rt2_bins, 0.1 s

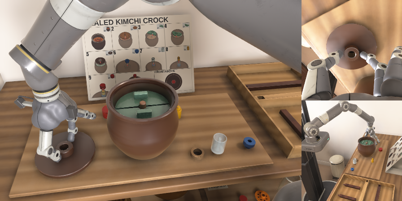R 547 482 912, 0 0 -100, 87 -50 0, 52, tips 0 -39 176, 30 122 159, 0 36 178, -30 124 157. Base. Camera 19 356 1444, 77 -19 -61, -24 -97 0

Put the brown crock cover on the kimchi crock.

0 128 128 128 128 128 128 187 128 129 128 128 128 128 128 127 128 128 128 128 128 128 128
